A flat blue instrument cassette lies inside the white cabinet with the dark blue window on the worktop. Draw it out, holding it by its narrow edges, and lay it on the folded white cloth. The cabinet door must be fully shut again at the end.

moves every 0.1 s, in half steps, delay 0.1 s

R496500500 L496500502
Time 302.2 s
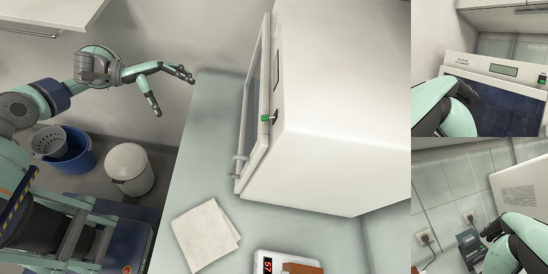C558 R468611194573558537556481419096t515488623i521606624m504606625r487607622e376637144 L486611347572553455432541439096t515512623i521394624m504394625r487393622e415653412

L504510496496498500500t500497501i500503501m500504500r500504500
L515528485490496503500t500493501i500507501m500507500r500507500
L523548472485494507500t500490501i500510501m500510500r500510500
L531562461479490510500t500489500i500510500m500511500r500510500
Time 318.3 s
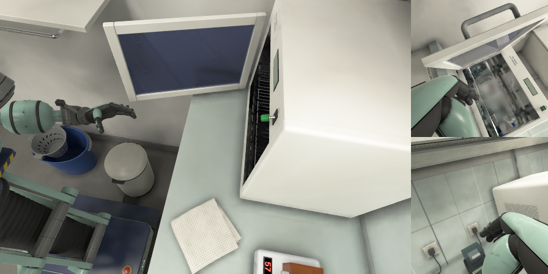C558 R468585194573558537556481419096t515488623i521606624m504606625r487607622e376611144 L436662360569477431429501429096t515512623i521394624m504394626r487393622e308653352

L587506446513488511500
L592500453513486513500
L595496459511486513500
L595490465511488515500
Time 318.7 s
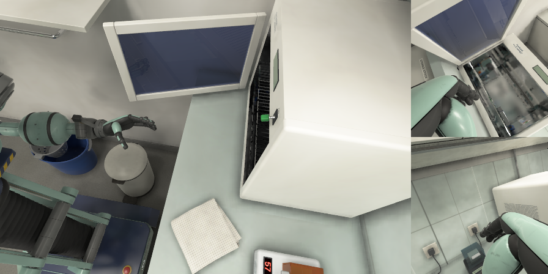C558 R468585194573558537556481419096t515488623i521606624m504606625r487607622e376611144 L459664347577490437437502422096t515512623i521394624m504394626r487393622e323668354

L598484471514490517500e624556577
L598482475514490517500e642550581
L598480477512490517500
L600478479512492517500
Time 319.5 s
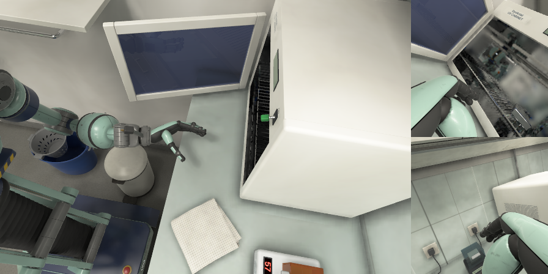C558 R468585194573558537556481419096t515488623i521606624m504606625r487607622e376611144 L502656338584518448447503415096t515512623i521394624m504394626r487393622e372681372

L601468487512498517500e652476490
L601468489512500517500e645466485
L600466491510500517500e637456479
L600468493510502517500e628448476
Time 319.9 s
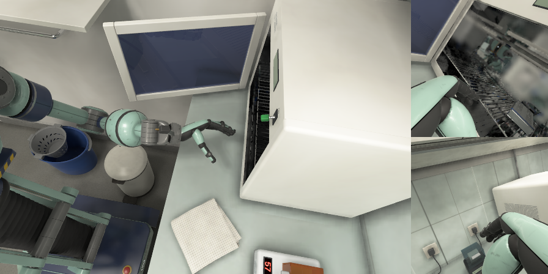C558 R468585194573558537556481419096t515488623i521606624m504606625r487607622e376611144 L525650335581533451447504415096t515512623i521394624m504394626r487393622e403676372

L602470493512502517500e620440471
L604476494512504517500e613432465
L604478494512504517500e607426460
L604480494512504517500e602418452
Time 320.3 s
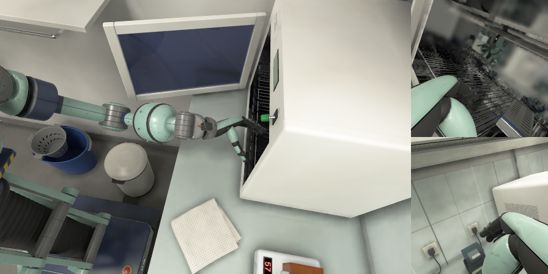C558 R468585194573558537556481419096t515488623i521606624m504606625r487607622e376611144 L551645334573550454445504417096t515512623i521394624m504394626r487393622e432660366

L602484495510506517500
L586488496509506513500
L564492496507504509500
L532494497
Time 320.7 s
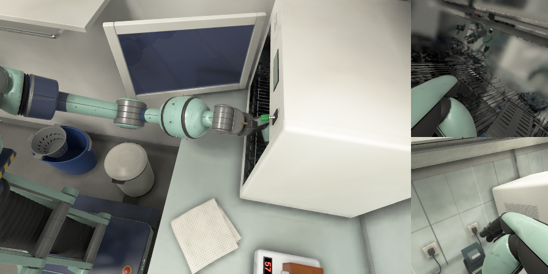C558 R468585194573558537556481419096t515488623i521606624m504606625r487607622e376611144 L569643333566560455442504419096t515512623i521394624m504394626r487393622e445647360

L506498497
L496500498500500500500
hold
hold
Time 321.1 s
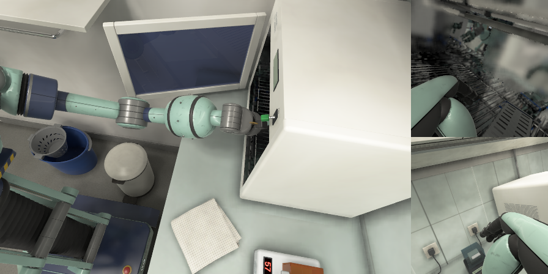C558 R467585194573558537556481419096t515488623i521606624m504606625r487607622e376611144 L572642333565561455441503419096t515512623i521394624m504394626r487393622e448643357

L496500500
hold
hold
hold
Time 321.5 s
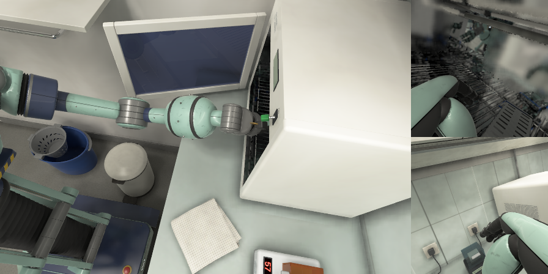C558 R468585194573558537556481419096t515488623i521606624m504606625r487607622e376611144 L572642333565561455441503419096t515512623i521394624m504394626r487393622e448643357

hold
hold
hold
hold
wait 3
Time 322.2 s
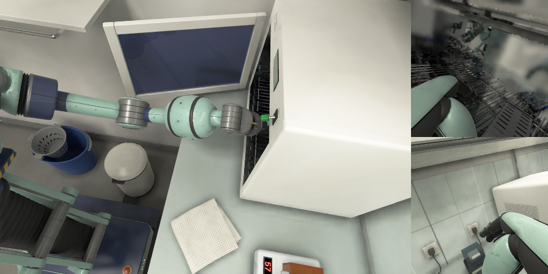C558 R468585194573558537556481419096t515488623i521606624m504606625r487607622e376611144 L572642333565561455441503419096t515512623i521394624m504394626r487393622e448643357

hold
hold
hold
hold
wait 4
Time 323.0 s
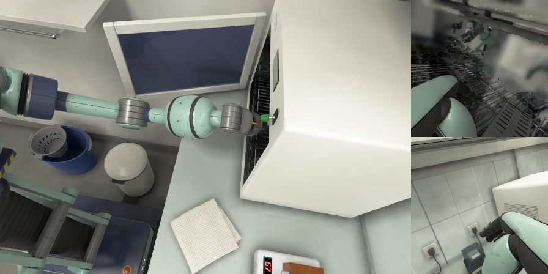C558 R468585194573558537556481419096t515488623i521606624m504606625r487607622e376611144 L572642333565561455441503419096t515512623i521394624m504394626r487393622e448643357

hold
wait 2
Lt500503499i501491496m500489497r499489495
Lt501512495i502493497m500487496r499487495
Lt502515494i502492497m500488497r499487495
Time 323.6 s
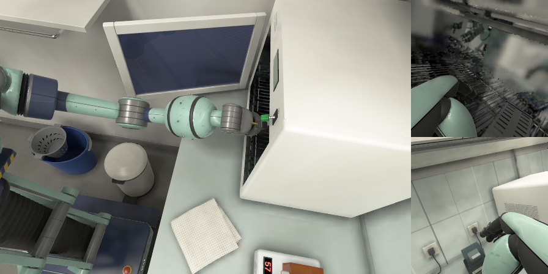C558 R468585194573558537556481419096t515488623i521606624m504606625r487607622e376611144 L572642333565561455441503419096t515514622i521390622m504388624r487387620e448643357

Lt502514493i501491495m500492498r499492496
Lt501509495i500492496m500495499
Li500495497m500495499
Li500495497m500496499
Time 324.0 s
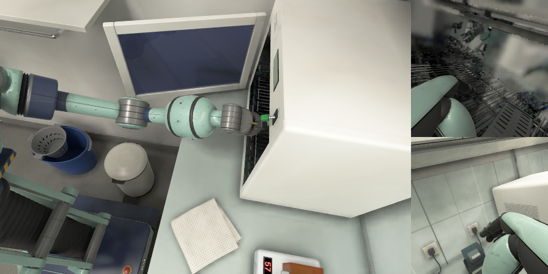C558 R468585194573558537556481419096t515488623i521606624m504606625r487607622e376611144 L572642333565561455441503419096t517530615i523381618m504376621r486376615e448643357

Li501495497
hold
Li500496497
hold
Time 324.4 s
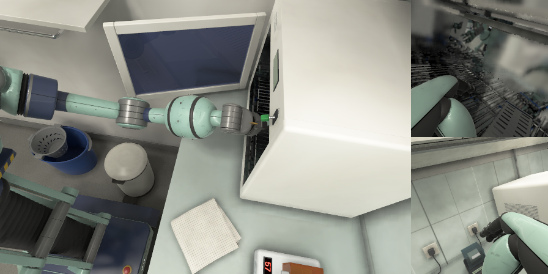C558 R468585194573558537556481419096t515488623i521606624m504606625r487607622e376611144 L572642333565561455441503419096t517531614i523378616m504374621r486376614e448643357

hold
L507500485502502500500i501496497
L519506470502504500500i501495497
L527512465504504502500
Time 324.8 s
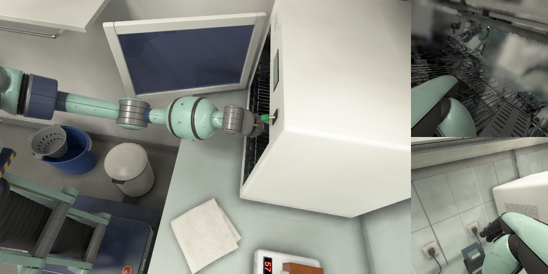C558 R467585194573558537556481419096t515488623i521606624m504606625r487607622e376611144 L574643331565562455440504420096t517531614i523379617m504374621r486376614e449642356

L529516467504504502500i500497498
L528520473
L522522482502500500500i500501500
L515520489504500500500
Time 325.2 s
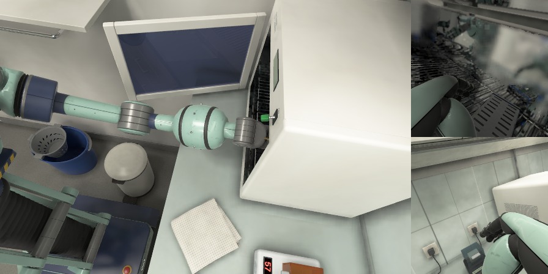C558 R468585194573558537556481419096t515488623i521606624m504606625r487607622e376611144 L581648324563563455438505421096t517531614i523375615m504374621r486376614e453636348

L507516493
L500512498i500500501
L496506498i500501501
L492502501i500500501
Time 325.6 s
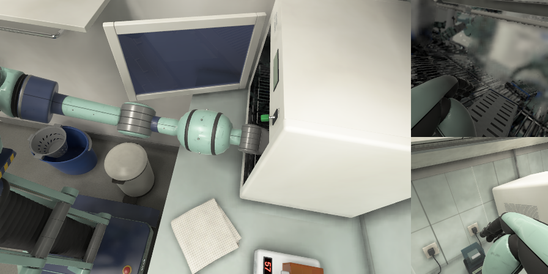C558 R468585194573558537556481419096t515488623i521606624m504606625r487607622e376611144 L585652323563564456438506422096t517531614i523376615m504374621r486376614e456631342

hold
hold
Lt502499500
Lt504498501i500498499
Lt501500500
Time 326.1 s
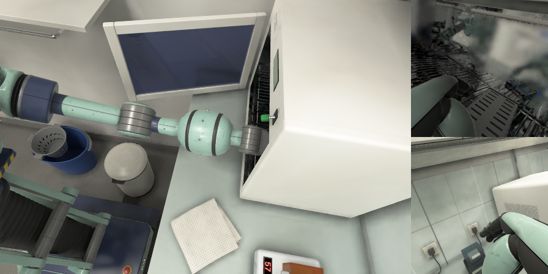C558 R468585194573558537556481419096t515488623i521606624m504606625r487607622e376611144 L585652323563564456438506422096t518531614i523378616m504374621r486376614e456631342

Lt499501500
L490494503t497501500
hold
hold
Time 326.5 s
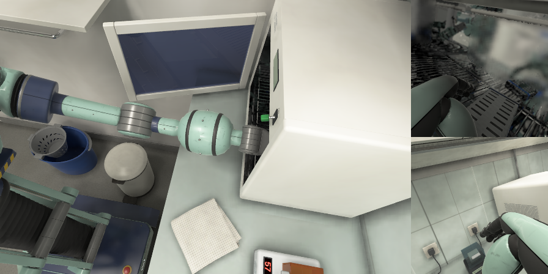C558 R468585194573558537556481419096t515488623i521606624m504606625r487607622e376611144 L585652323563564456438506422096t518530615i523376615m504374621r486376614e456631342

hold
L485496509500498502500t497481508i498521510m500523505r502520507
L482498518502498502500t497479509i498523511m500525505r502522507
L480498526504496502500t498482507
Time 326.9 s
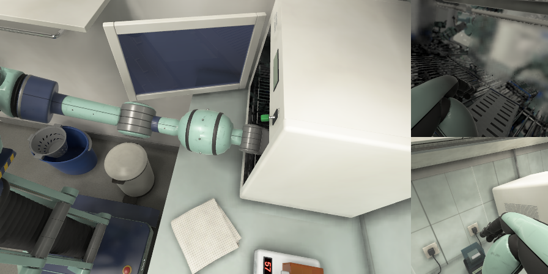C558 R468585194573558537556481419096t515488623i521606624m504606625r487607622e376611144 L585651324563565457439506421096t517516622i522392623m504392625r487392620e456632343

L481500530504496504500t498496501r500508501
L483504534505496506500i499499500m500505500r500506500
L483504536505496506500t498500500m500505500r500506500
L481504532504496504500m500505500r500506500
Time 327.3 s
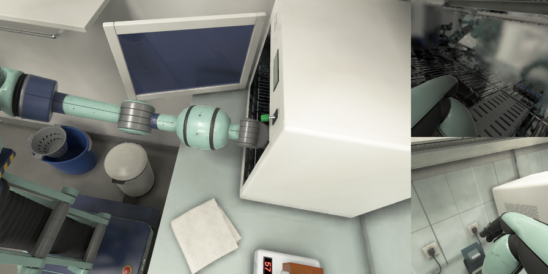C558 R468585194573558537556481419096t515488623i521606624m504606625r487607622e376611144 L583652331562568461441508420096t517513623i521396625m504402625r488402621e455633347

L482504528504496504500m500505500r499506500
L484504522m500505500r499506500
L485504513502498504500m500505500r499506501
L486504505m500505500r499506501
